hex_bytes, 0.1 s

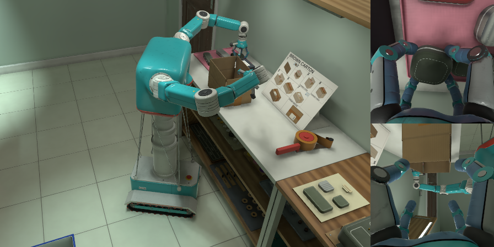R 327 831 1432, -8 58 81, -75 -57 34, 85, tips 0 -49 123, 49 0 123, 0 49 123, -49 0 123. L 417 1051 2147, 0 100 0, -96 0 29, 55, tips 0 32 122, 35 0 122, 0 -36 123, -33 0 122. Base. Camera 1112, 1 61 79, 100 -2 0

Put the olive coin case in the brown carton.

80080080080080080050B8008008008008008008008008008008008007FA7FC7FD800800800AE8800800800800800800800800800800800800800800800
